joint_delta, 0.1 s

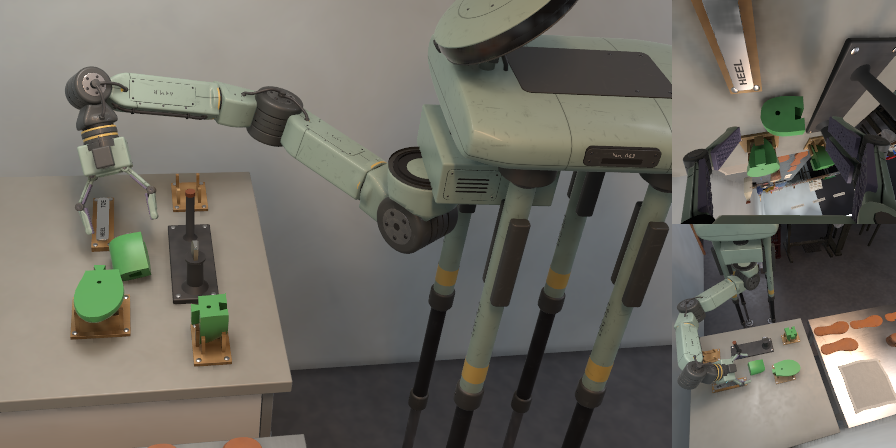R joints 51 97 -77 70 -48 104 115, 752 -33 74, -26 56 -79, -97 -15 21, 103. Torso joints 605. Base. Camera 584 1335 1072, -13 -80 -58, -99 9 9

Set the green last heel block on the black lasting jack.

R500497498505499497502500 B500500500
